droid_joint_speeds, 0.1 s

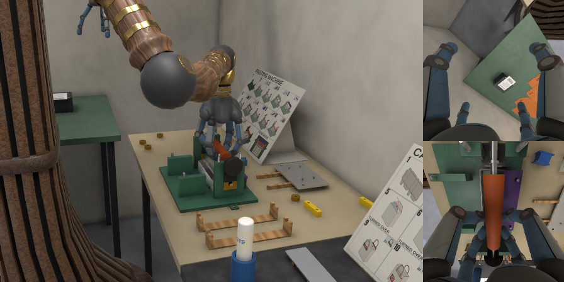R joints 71 50 -119 121 42 -92 105, 455 -205 115, 0 -3 -100, 71 -70 2, 37, tips 0 -30 176, 28 3 176, 4 27 176, -27 -3 176. L joints 14 93 100 130 -86 -80 -54, 204 660 383, 0 0 -100, 0 -100 0, 195, tips 0 110 179, 110 0 179, 0 -110 179, -110 0 179. Torso joints 545. Base. Camera 51 -1338 605, 30 89 -35, 95 -31 2

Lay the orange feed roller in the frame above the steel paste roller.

[-0.01, -0.01, -0.03, -0.04, -0.04, 0.02, 0.00, 0.88, 0.000, 0.000, 0.000, 0.000, 0.000, 0.000, 0.000, 0.000, 0.000, 0.000, 0.000, 0.000, 0.00, 0.00, 0.00, 0.00, 0.00, 0.00, 0.00, 0.00, 0.000, 0.000, 0.000, 0.000, 0.000, 0.000, 0.000, 0.000, 0.000, 0.000, 0.000, 0.000, 0.000, 0.000, 0.000, 0.00]
